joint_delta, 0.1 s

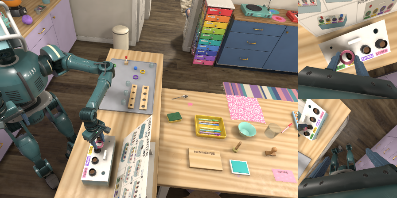R joints 140 39 -109 102 -50 97 -121, 383 -164 378, 0 0 -100, 0 -100 0, 110. L joints 93 28 -95 88 -97 82 68, 537 110 138, 18 2 -98, 12 -99 1, 43. Torso joints 413. Base. Camera 1055 -180 1084, -42 55 -72, 74 66 7

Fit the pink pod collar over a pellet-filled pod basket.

R499501499503499497501500 L488407509379501490428498 T502 B500500500
